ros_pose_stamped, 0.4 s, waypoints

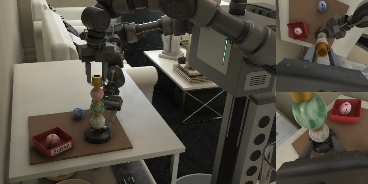R 593 -8 850, 48 60 -64, 78 -62 0, 62. L 607 9 1049, 0 0 -100, -100 -4 0, 44. Base. Camera 852 989 1483, -34 -83 -43, -93 36 4
right_pose: {position: {x: 0.5928, y: -0.0076, z: 0.8505}, orientation: {x: -0.815, y: -0.394, z: -0.382, w: 0.184}}
right_gripper: {position: 0.0624}
left_pose: {position: {x: 0.6074, y: 0.0094, z: 1.0494}, orientation: {x: 0.720, y: -0.694, z: 0.001, w: 0.001}}
left_gripper: {position: 0.0440}
base: {forward: 0.0000, left: 0.0000, turn_left: 0.000}

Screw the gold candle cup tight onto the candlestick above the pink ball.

right_pose: {position: {x: 0.5930, y: -0.0078, z: 0.8464}, orientation: {x: -0.817, y: -0.396, z: -0.379, w: 0.182}}
left_pose: {position: {x: 0.6085, y: 0.0099, z: 1.0482}, orientation: {x: 0.958, y: -0.287, z: -0.002, w: 0.002}}
base: {forward: -0.0001, left: 0.0000, turn_left: 0.000}
